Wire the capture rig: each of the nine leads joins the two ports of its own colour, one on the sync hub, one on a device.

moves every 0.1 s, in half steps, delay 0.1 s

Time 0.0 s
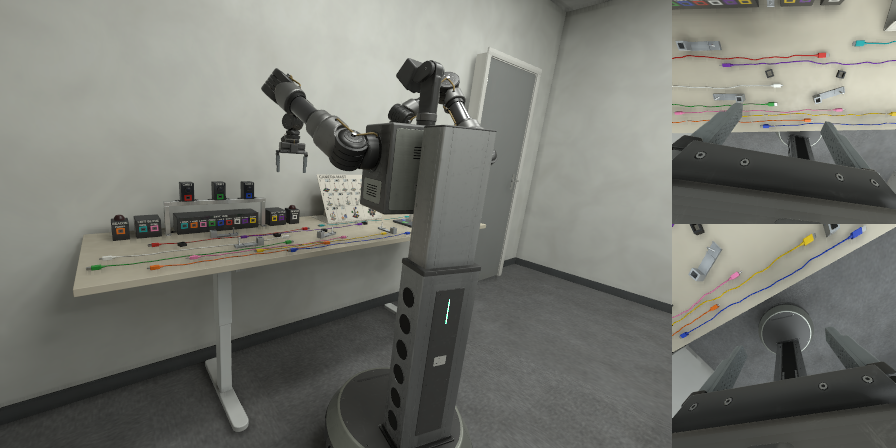C513 R556536605500600500594500534110e610432611 L449531617500600500594500534110e444452556

hold
R500494500 L500494500
R500482500e500482500 L500482500e500482500
R500464500e500464500 L502464500e500464500
R500450498e502452500 L502448500e500450500
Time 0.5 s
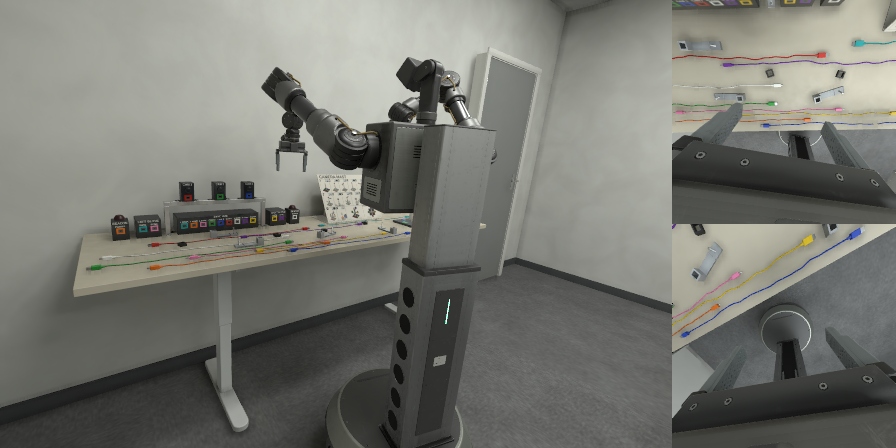C513 R556532606500600500594500534110e611428611 L449527618500600500594500534110e444448556

R502446498e503450497 L502444498e502450500
R502448500e503452497 L500448500e502452500
R500452500e502454498 L500452500e502454500
R500458500e500458500 L500458500e500458500
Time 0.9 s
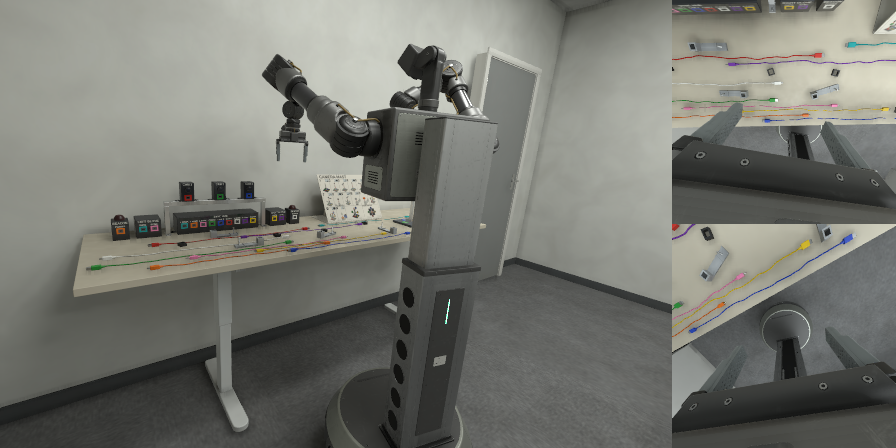C513 R556522605500600500594500534110e611419611 L449517617500600500594500534110e444438556

R500462500e498460500 L500462500e498460500
R500470500e493464506 L500472500e497464503
Re493478506
hold
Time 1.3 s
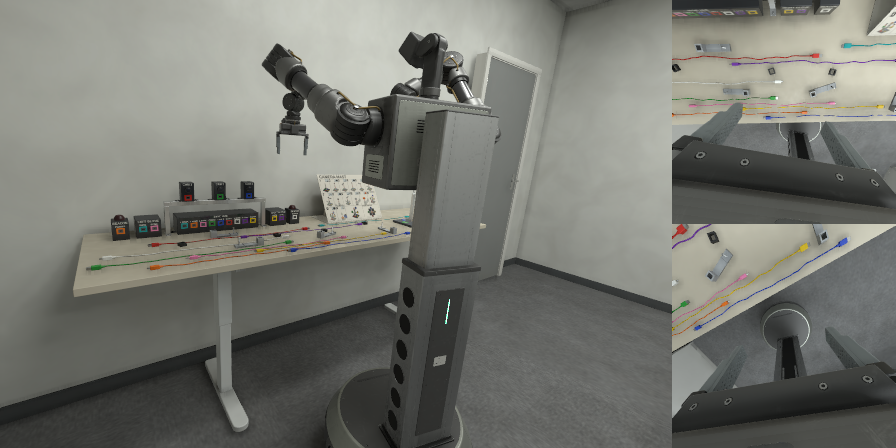C513 R556516605500600500594500534110e610412611 L449511617500600500594500534110e444431556

hold
hold
L500496500
hold
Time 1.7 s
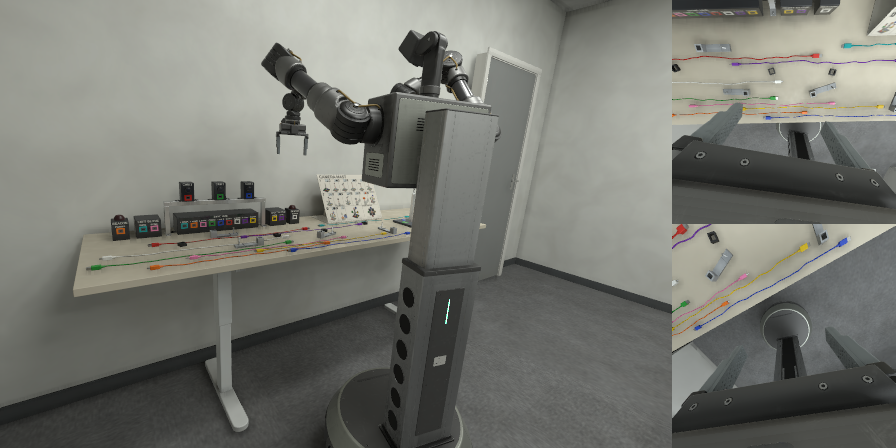C513 R556516605500600500594500534110e610412611 L449511618500600500594500534110e444432556

R493504497499506504500 L503508503502502502500
R483512496496518509494 L503528512502508502494
R466522493490536519500 L507554521507514503500
R449530493485552526490 L511576530511520504490
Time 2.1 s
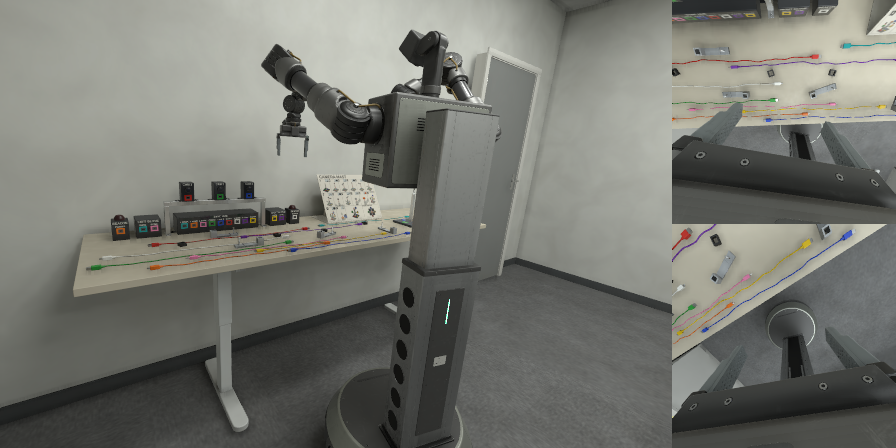C513 R552518604494600497597507523104e611415615 L449516619499600502595500530105e443434557

R441534490478564531500 L518588535515522503500
R436532489472572533496e516560554 L522592536517522502496e475566518
R438524489468576532500 L528588535519522502500
R441520490463578529495 L532586532520520500495
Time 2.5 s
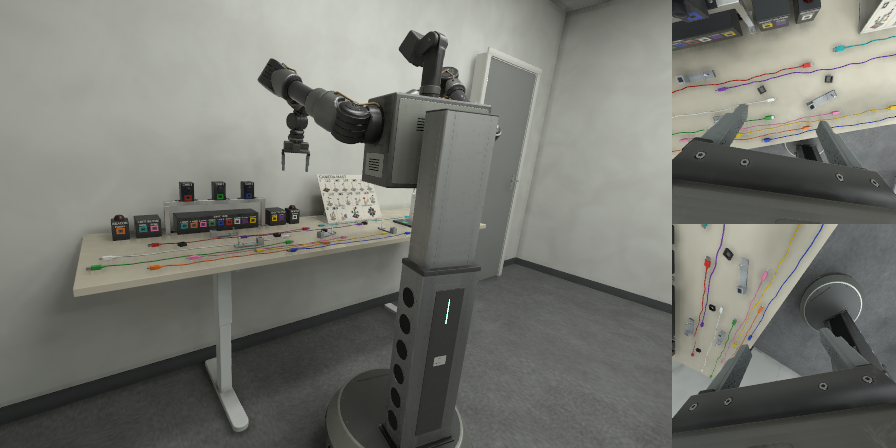C513 R540524602469595489592527472096e614426625 L454534627498599513599500515096e438446561

R445514494461576527500 L533578528520516500500
R449512499457574526497 L536572525520514498497
R454508504454574524500e522564536 L540566522520512498500
R459506507454572522496 L537562521522508497496
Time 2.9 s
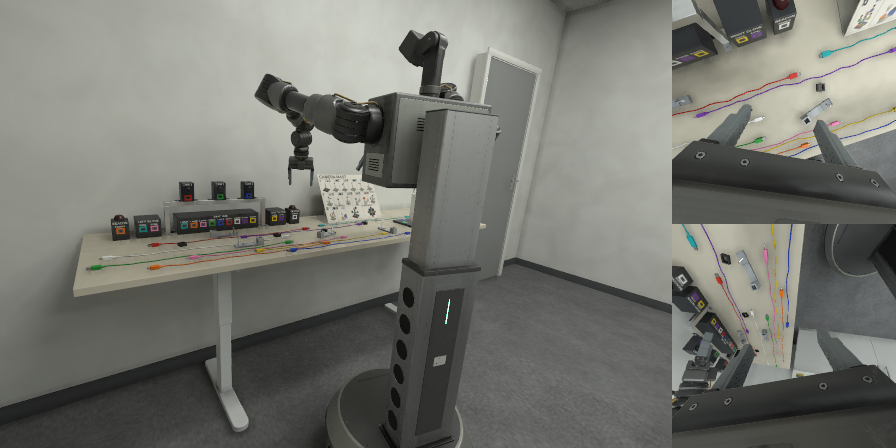C513 R529527602446583485559524423088e618440634 L461549632501596527600498504088e435457563

R463504510451572521500 L536556517522506497500
R468504515449570519496 L535550511521504495496
R474504522447568520500 L537544510520504496500e492538500
R479504525447566520497e525560519 L535542509520502496497e494538499
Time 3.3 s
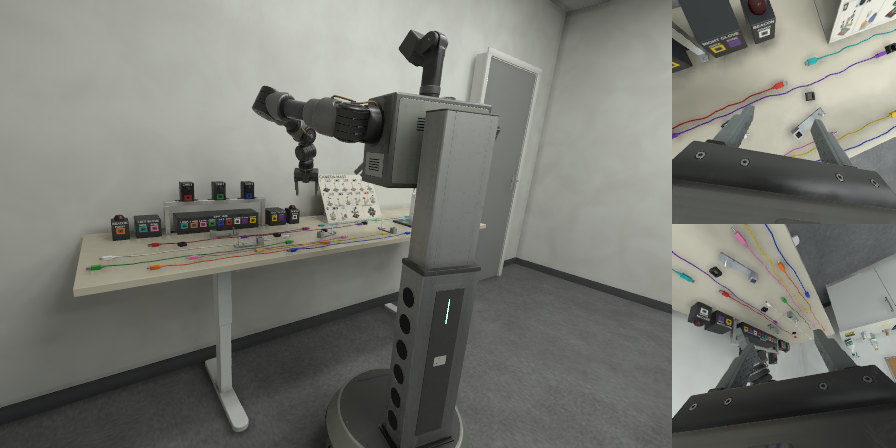C513 R522528605429570489512497401080e622453640 L468560635504591540600495500080e433467563

R484506528445568518500 L534538507520500496500
R488506531443566519496 L529534504520496496496
R493508534443566519500 L527528500520494496500
R500512539441564519497 L524526499520494496497
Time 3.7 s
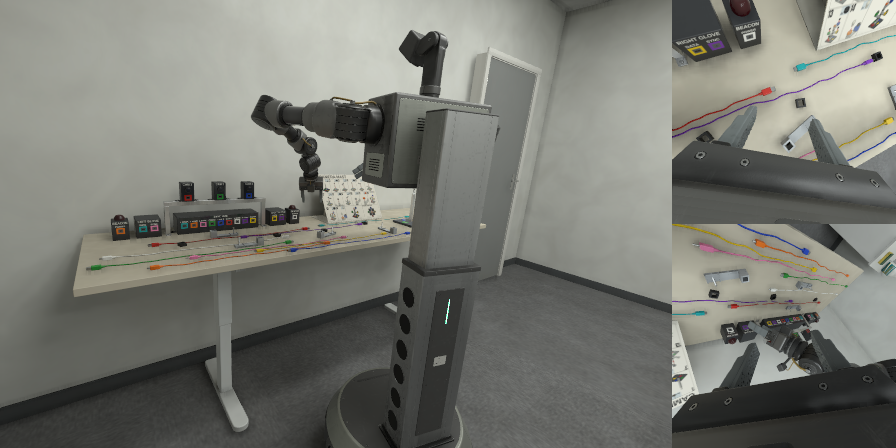C513 R520529612418557500470458415073e628466643 L474567636505585552600493501073e432475563

R505514540441564519500e526556507 L522524497518492496500
R511516543441564519496 L521522493516490497496
R516518546441564521500 L517518492516488497500
R522522546443562521497 L512516489516488497497
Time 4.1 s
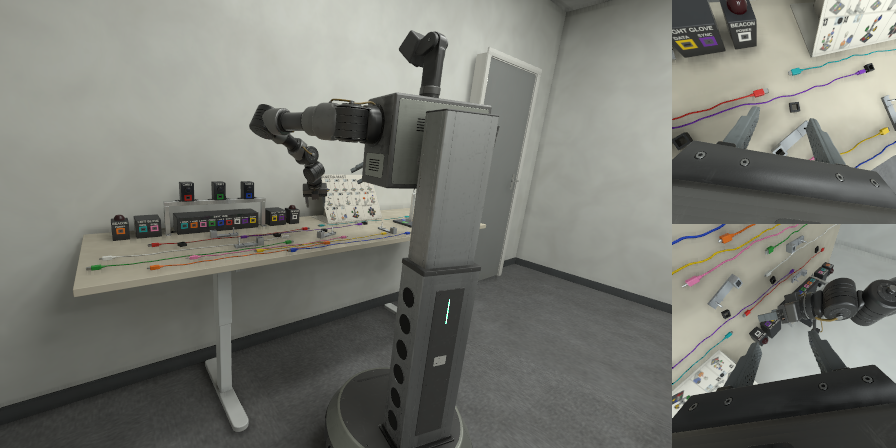C513 R522533620414549516449424459066e633477644 L478572635503578562599490507066e431483562

R529526547441564521500 L509516486516486497500
R533528548442564523496e530552496 L507514484514484497496
R539534547444564525500e529552494 L500512482512482497500
R545538545446564524497e529552492 L497512478512482497497
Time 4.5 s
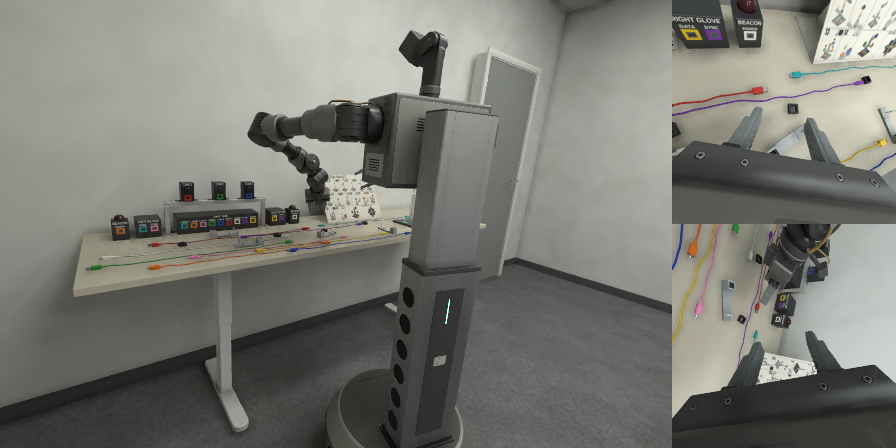C513 R528539630418546534456411516059e639488643 L480575632498572569598487517059e430490560

R553542544446566526500e530554489 L494512475512480497500
R558542541447566528496e534548488 L492510473510478498496
R565546537449566528500 L489510468508478498500
R571548536451568529496 L486510464506478501496e496520493
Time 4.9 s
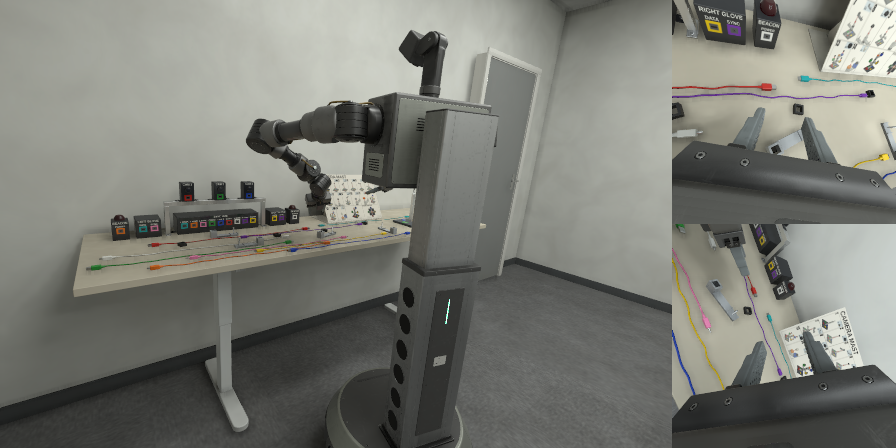C513 R540547638429548552491421561052e646498641 L478577627488567573594484530052e429496557

R577550532455570528500 L481510461506476501500e497526488
R582554527455570530497 L481510459504474501497e495544477
R578550522461566529500e534542478 L480510457502474500500e494568462
R575546514468558523500e535548474 L483508459500478500500e495584448
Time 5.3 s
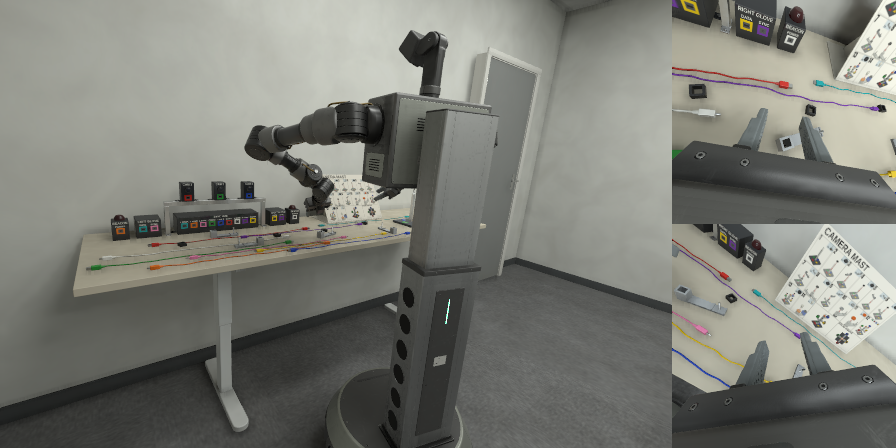C513 R556558644448554566539447575045e654508636 L474579618475565572587483546045e428504552

R568538510476552520496e538558467 L484508463500480500496e501610430
R563536507478548519500e534548470 L484506465500482500500e513632409
R560532503482544518500e521522483 L480506465498482502500e523630399
R558528502485542516500e516510488 L478504464498482502500e526604404
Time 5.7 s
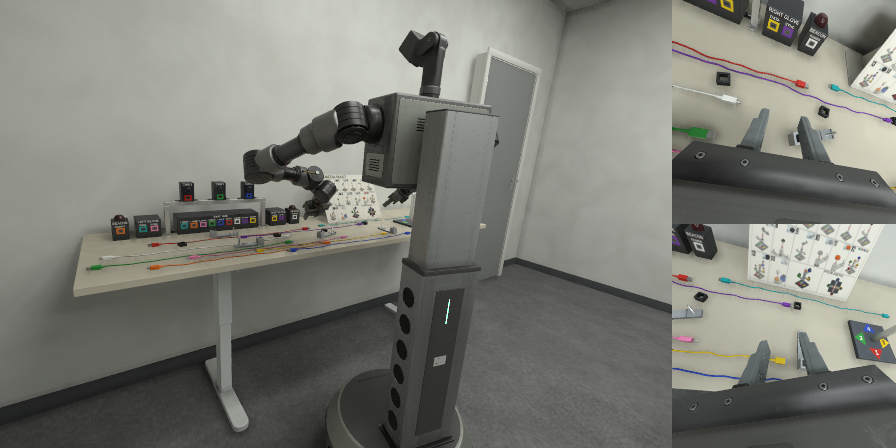C513 R569566646464560572569466564041e661516631 L471581611466566568581483556041e430528535

R557530500487542515496e519518484 L480504463498482502497
R574538494484554520500e522522481 L480502455498480502500
R598546491481568525497e531522475 L477504442495474503496
R615550483483576526500e535522472 L472508426493470504500
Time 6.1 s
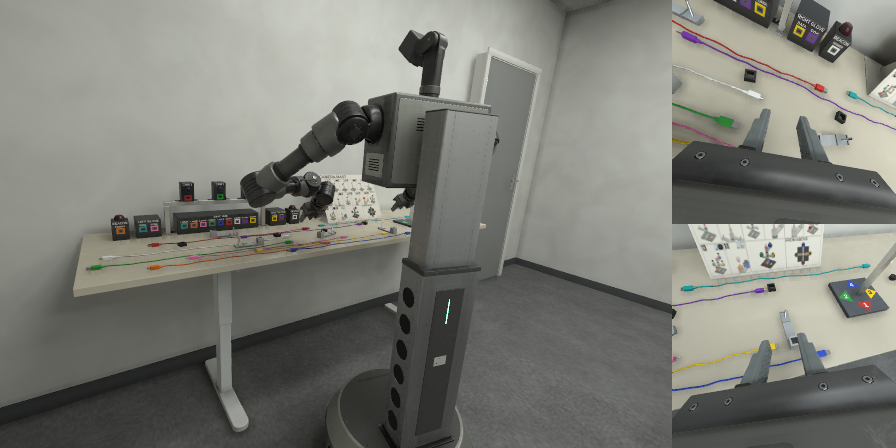C513 R584573645483564575592483536034e665519628 L466582602456567560572486568034e434542519

R617546474487578523497e536524470 L472508420491470504497
R612540469490574521500e532520470 L473506422491470504500
R602534470494570518500 L476506427491472504500
R584526473499556515500 L480504439491478504500
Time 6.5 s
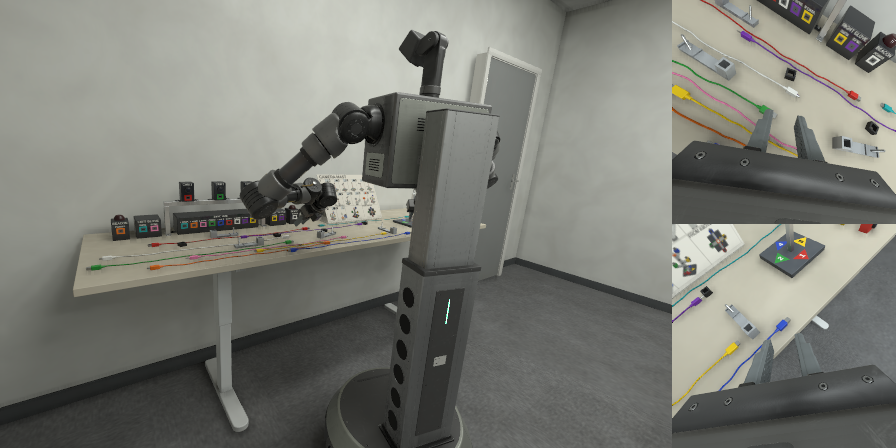C513 R607581640511570571599500486031e673523622 L461584586443569545556493582031e437546508

R563516478500542510500 L486502456492484502500
R536508486501524504500 L492502475496490501500
L497502488
L500500498
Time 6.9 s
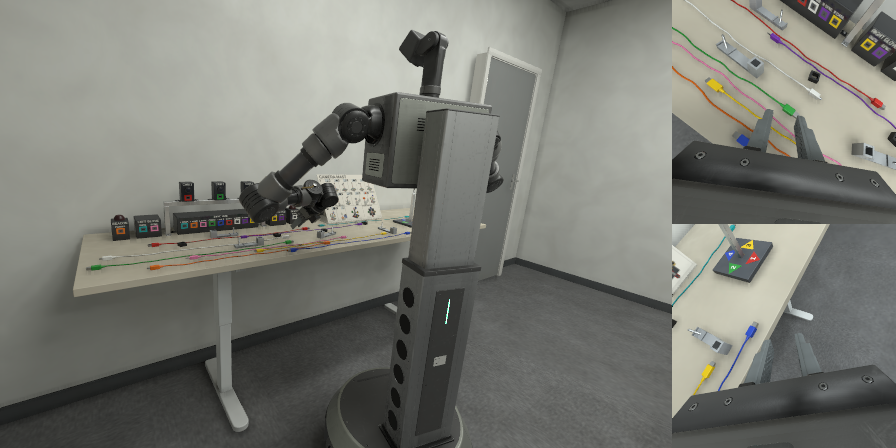C513 R615584637521570568594504466031e675525619 L459584579440570538550496587031e438547504

hold
R500500500
B499500497
B495500484
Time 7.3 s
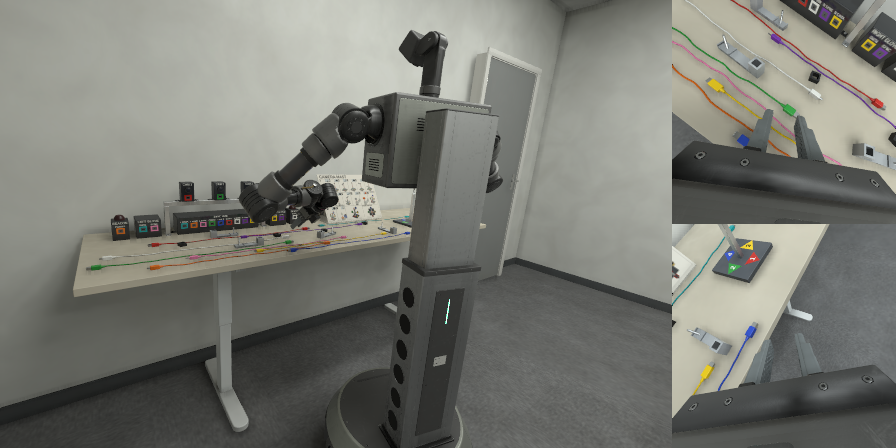C513 R615584637522570568594504466031e675525619 L459584579440570538550496586031e438547504

B488500466
R503500497 L502498502 B483501449
B481501444
B483501449
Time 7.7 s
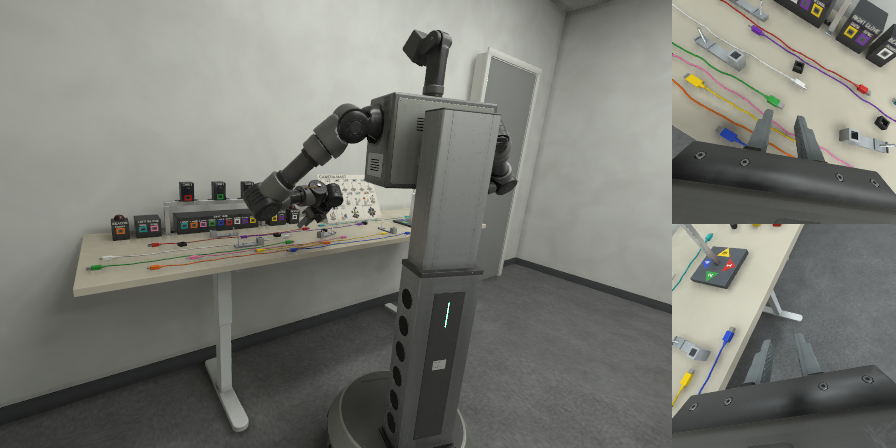C513 R633584624530570565589504455031e690525599 L471584588445570546561496579031e440547516

B488500467
B496500484
L494504501 B507500491
R497500505 B521500483
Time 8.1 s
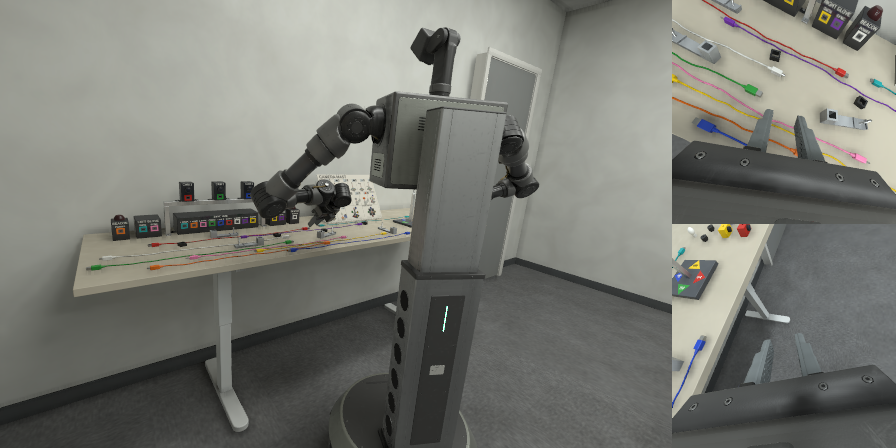C513 R641583617534570563586504449031e697524589 L477584592448570549566496575031e442547523

B535499470
L504502507 B547498458
R503506505 B556498451
L501502506 B563497446
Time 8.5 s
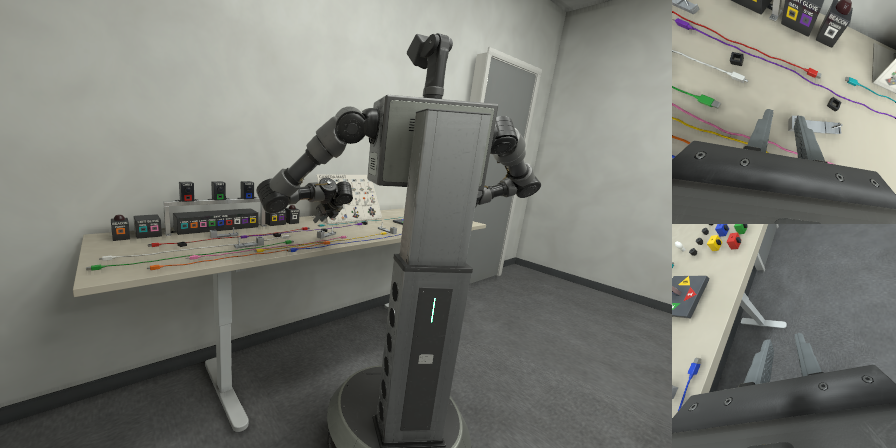C513 R652584628541570559580504440031e704524593 L485584620454570555574496567031e443547555

B565497443
R502500500 B564497443
B558497449
B549498457
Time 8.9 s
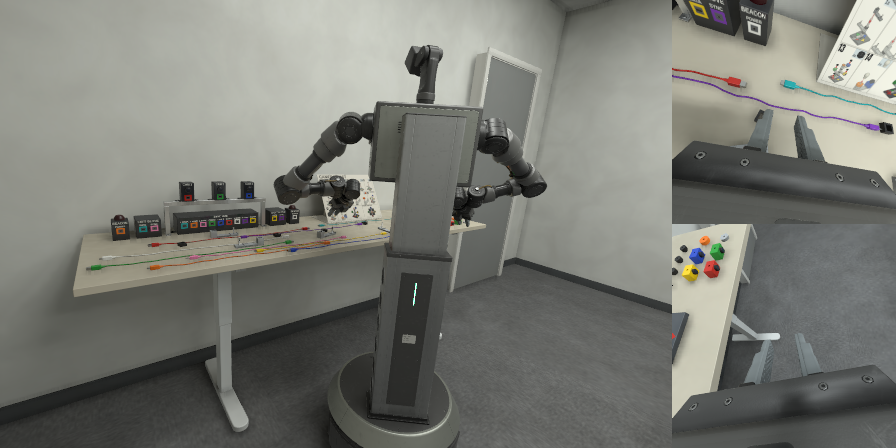C513 R669584641550570551569503428031e715524598 L503584660463570561583496555031e451547602

B539499466
R497496495 B526499478
B512500489
R495496497 L496498493 B502500503
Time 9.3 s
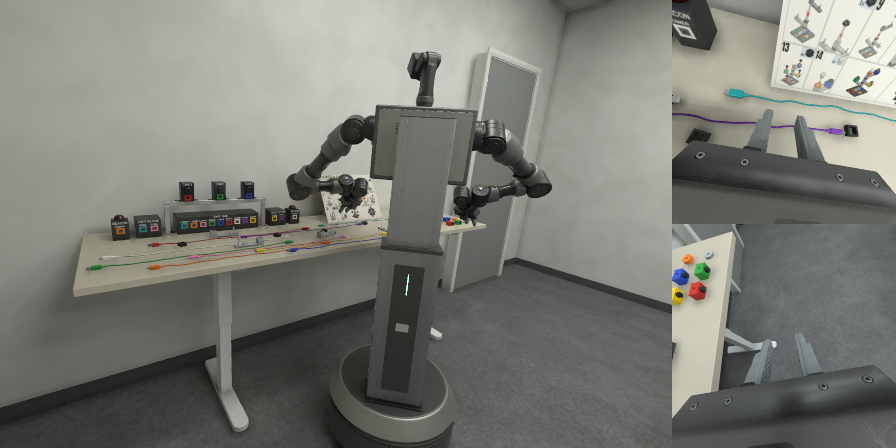C513 R677584645553570547564503423031e720524599 L514584677468570563587496549031e457547622

R497496497 B499500518
B499500531
B500500543
R497502507 L497502505 B500500554
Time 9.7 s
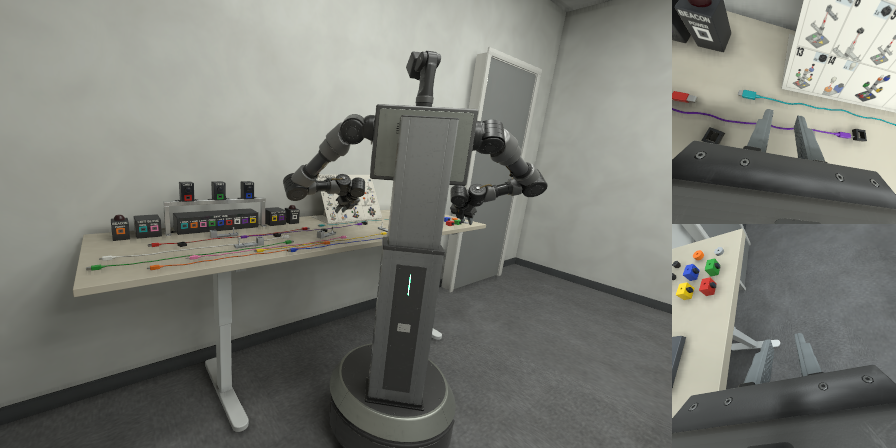C513 R670584652550570552569504428031e716525610 L505584670463570561583496555031e452547613

B500500564
L497498497 B500500571
B500500575
B500500579
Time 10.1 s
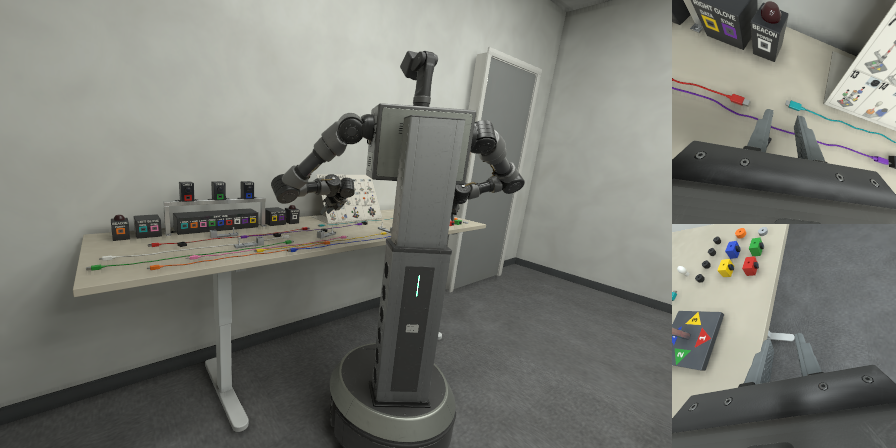C513 R649584669539570560582504443031e703525636 L483584654452570553571496571031e443547587

B500500580
B500500579
B500500575
B500500570
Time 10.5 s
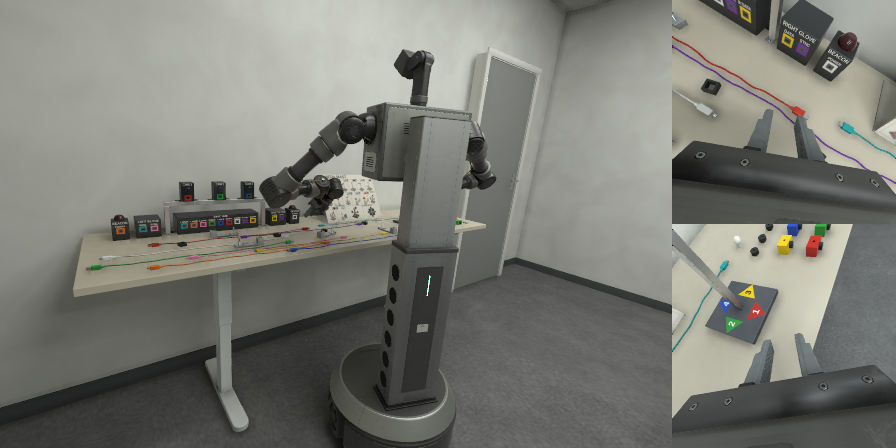C513 R622584683524570567593504463031e682525663 L464584631441570540553496585031e440547556

B500500562
B500500551
B500500539
R502500500 L502500502 B500500527
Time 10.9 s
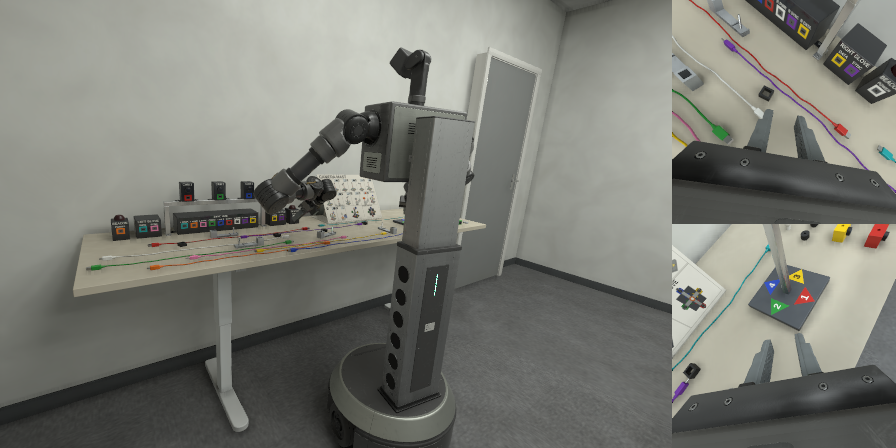C513 R602584688513570570597504478031e664525678 L454584612436570531539496592031e442547535

B500500514
R504500499 L503500503
hold
hold
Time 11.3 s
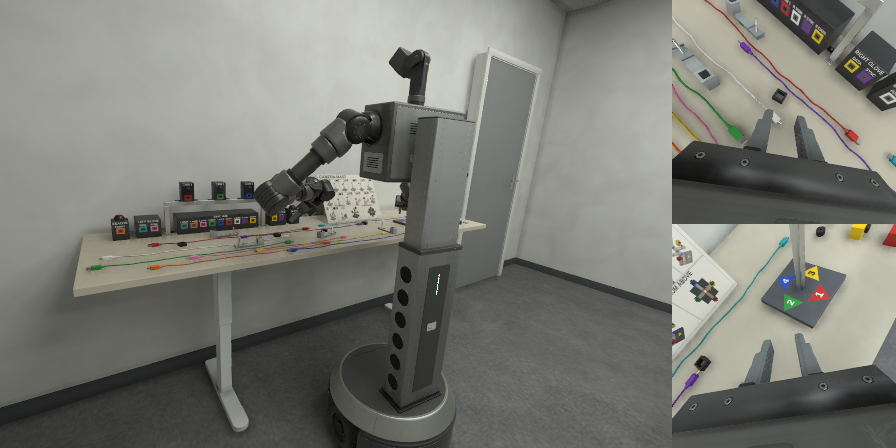C513 R599584689511570571598504481031e661525680 L453584610435570529537496593031e443547532

hold
hold
L511502522502496498500
L523504550503490495500
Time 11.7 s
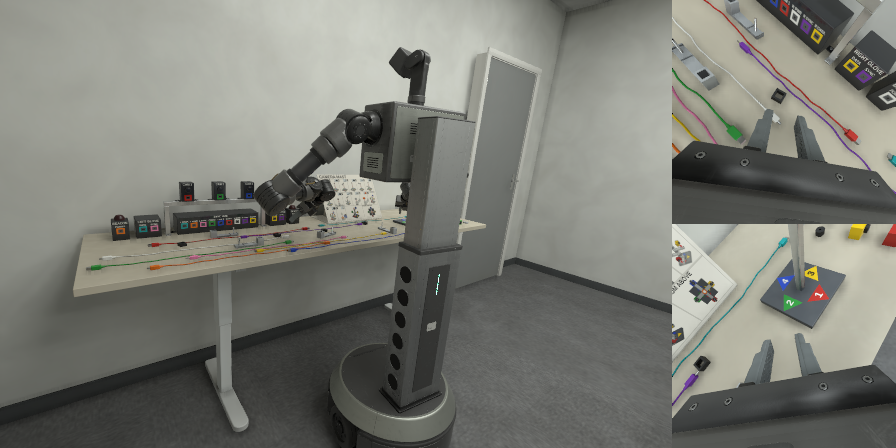C513 R599584689511570571598504481031e661525680 L454584611435570529536495593031e444548534

L538506578506488490500
L545506595511488485500
L549506602513488485500
L549506604513488485500
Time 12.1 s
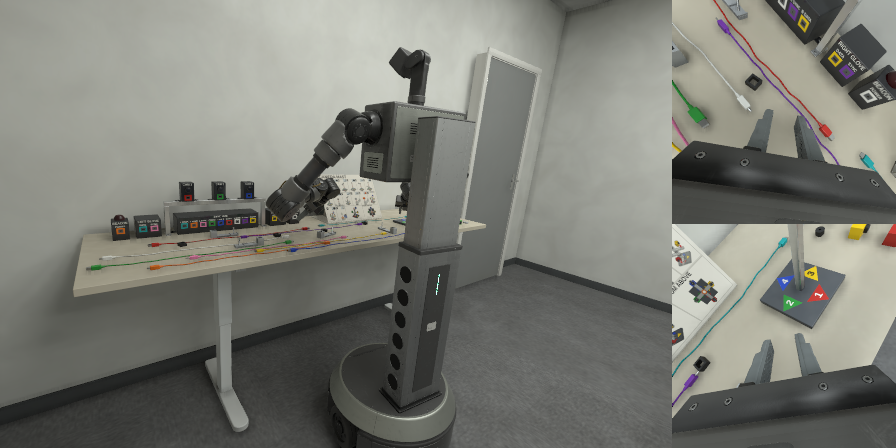C513 R599584689511570571598504480031e661525680 L462586629438574528527487595031e454557550

L549508604513488485500
L547508602515488482500
L549508602515486482500
L549508604515484482500
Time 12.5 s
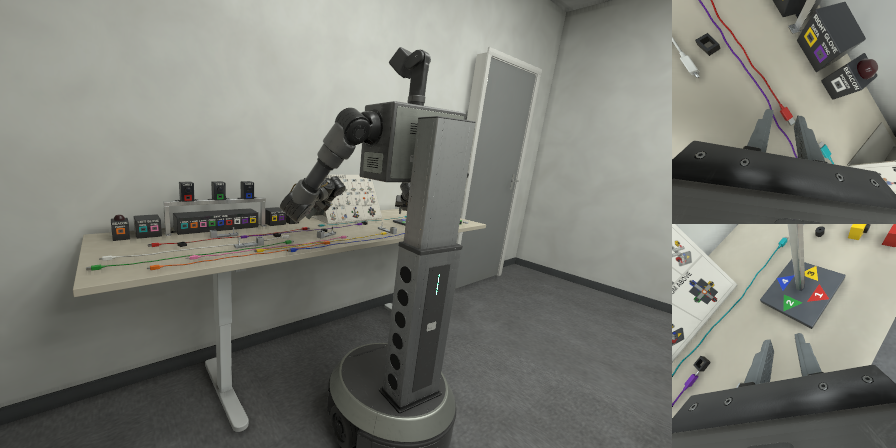C513 R599584689511570571598504480031e661525680 L472587650444578529516476596031e464559569

L548512600509482484500
L545518593501478487500
L537522576490472494500
L529522559484470500500
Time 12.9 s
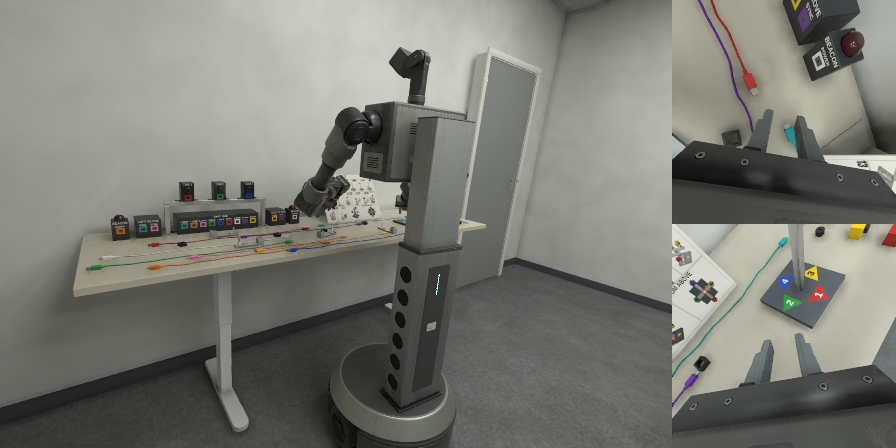C513 R599584689511570571598504480031e661525680 L480591669447582521498474597031e476557588

L521518540478470503500
L517516529477470505500
L511512520475472508500
L509510514475476508500
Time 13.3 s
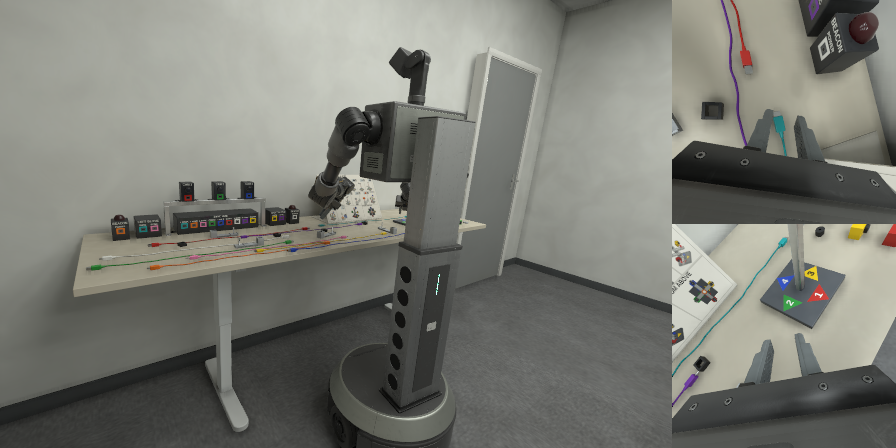C513 R599584689511570571598504480031e661525680 L484594676442582496478489597031e489549605

L506506509479480507500
L505504505485486505500
L502502502493492504500
hold
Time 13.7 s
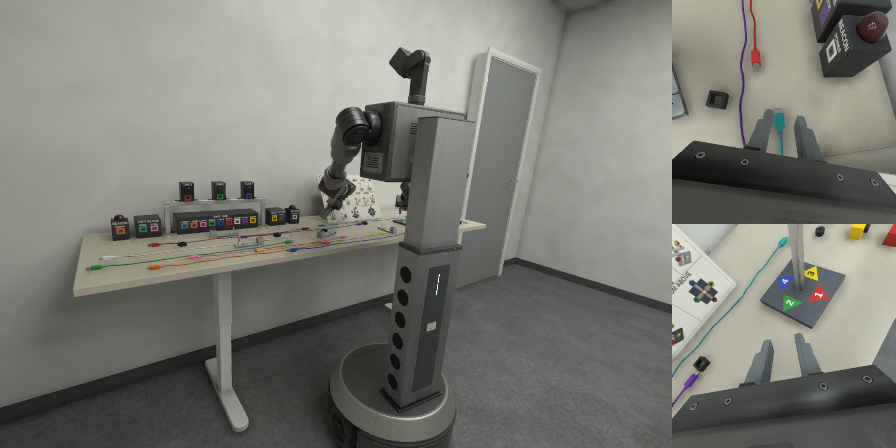C513 R599584689511570571598504480031e661525680 L485595677440578480468500595031e497542614

hold
L498500498500500500500
hold
L500500500
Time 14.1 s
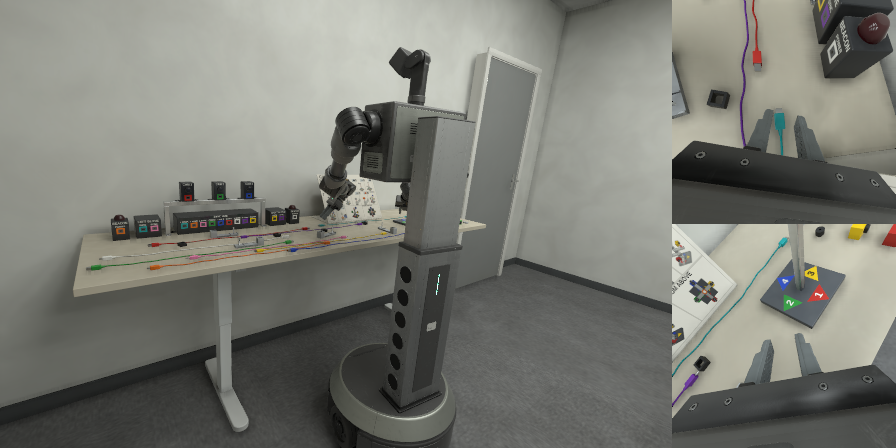C513 R599584689511570571598504481031e661525680 L485595677440578480467500594031e497542614

hold
L500508500
L500526498500502500500
L499540496
L499542496
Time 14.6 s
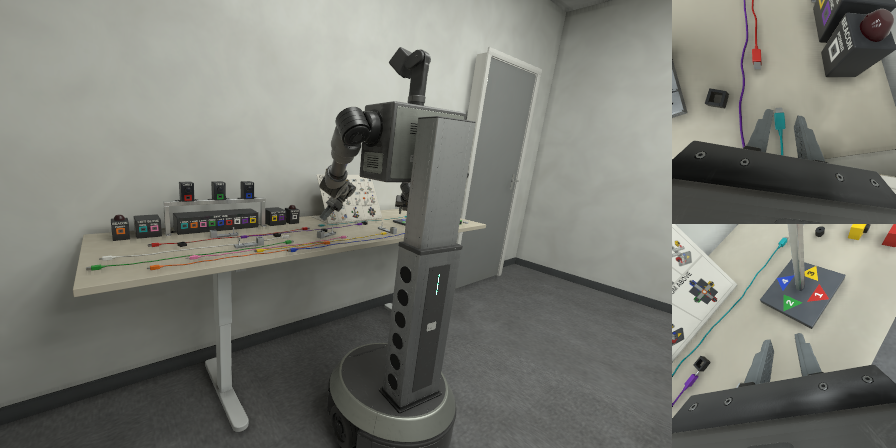C513 R599584689511570571598504480031e661525680 L485599677440577480468500595031e498542614

L500534498500502498500
L500520500
L500510500
hold
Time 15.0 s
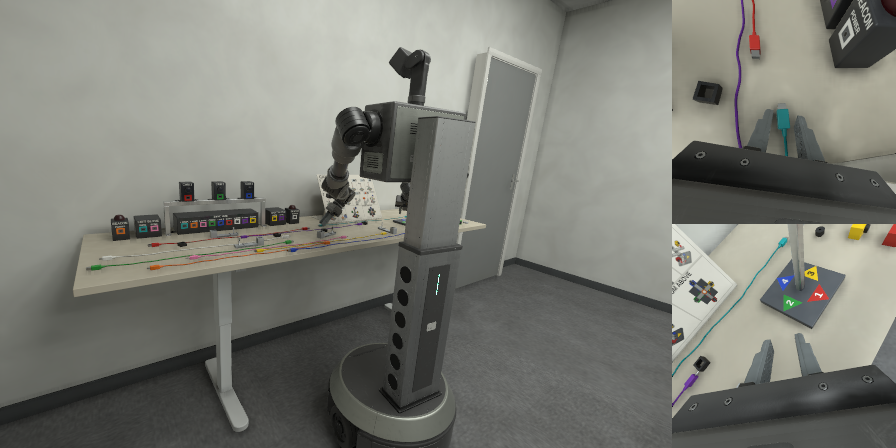C513 R599584689511570571598504480031e661525680 L485605677440578480469500595031e500542615

hold
L500500500500500500469
hold
hold
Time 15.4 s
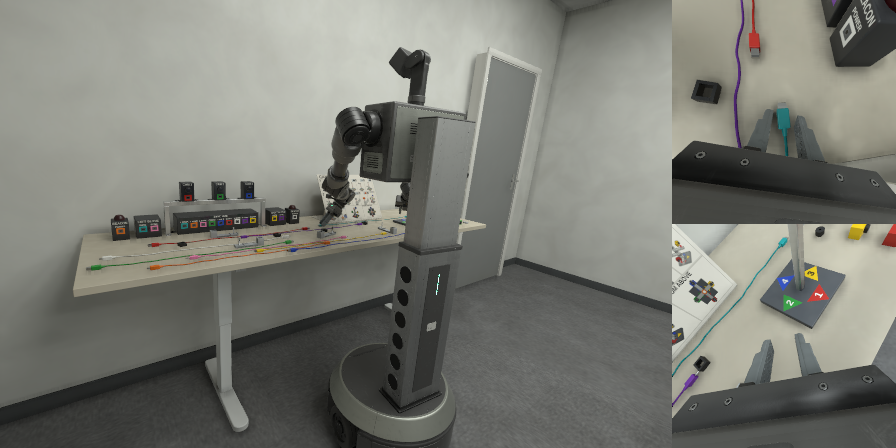C513 R599584689511570571598504480031e661525680 L485605677441578480469500595020e500542615

hold
L498496498
L489478494504504499500
L479460488510508500500
